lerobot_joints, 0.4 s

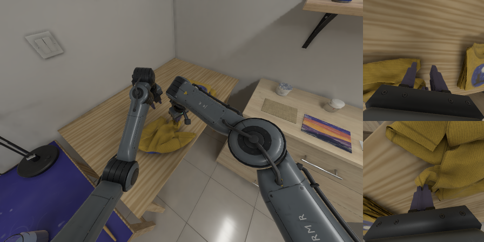R joints 101 -12 -121 38 -62 28 111, 670 44 58, 19 15 -97, -61 80 0, 3. L joints 58 -5 -7 65 6 -107 -128, 716 160 129, 28 -2 -96, 71 -66 22, 36. Torso joints 250. Base. Head 2 52. Camera 235 3 597, 62 2 -79, 4 -100 0
{"right_j1.pos": 100.9, "right_j2.pos": -11.6, "right_j3.pos": -120.6, "right_j4.pos": 37.7, "right_j5.pos": -62.3, "right_j6.pos": 28.3, "right_j7.pos": 110.5, "right_grip.pos": 3, "left_j1.pos": 57.8, "left_j2.pos": -5.3, "left_j3.pos": -7.1, "left_j4.pos": 65.0, "left_j5.pos": 5.6, "left_j6.pos": -106.7, "left_j7.pos": -128.2, "left_grip.pos": 38, "t1.pos": 250.3, "forward.pos": 0.0, "left.pos": 0.0, "turn_left.pos": 0.0, "pan.pos": 2.0, "tilt.pos": 51.9}

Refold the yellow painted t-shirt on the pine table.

{"right_j1.pos": 101.3, "right_j2.pos": -10.3, "right_j3.pos": -119.3, "right_j4.pos": 40.0, "right_j5.pos": -62.6, "right_j6.pos": 27.0, "right_j7.pos": 110.9, "right_grip.pos": 4, "left_j1.pos": 59.0, "left_j2.pos": -5.6, "left_j3.pos": -8.8, "left_j4.pos": 58.8, "left_j5.pos": 5.7, "left_j6.pos": -106.3, "left_j7.pos": -126.0, "left_grip.pos": 38, "t1.pos": 250.3, "forward.pos": 0.0, "left.pos": 0.0, "turn_left.pos": 0.0, "pan.pos": 1.9, "tilt.pos": 51.9}
